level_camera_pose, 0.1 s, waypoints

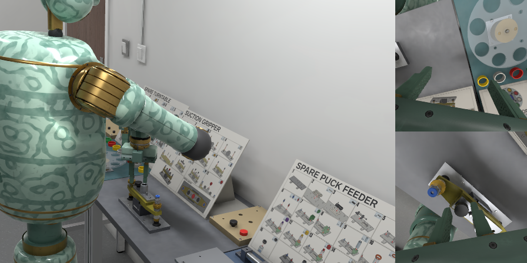R -153 635 1459, 0 100 0, 100 0 -8, 33. L -229 594 1699, 0 100 0, -5 0 100, 100. Base. Camera 741, 2 30 96, 100 -7 0
R462659615500600500600500492033 L443649675500600500495500600100 B500500500

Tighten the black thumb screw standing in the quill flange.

R462659615499600501595500530001 L443648675500600500496500600100
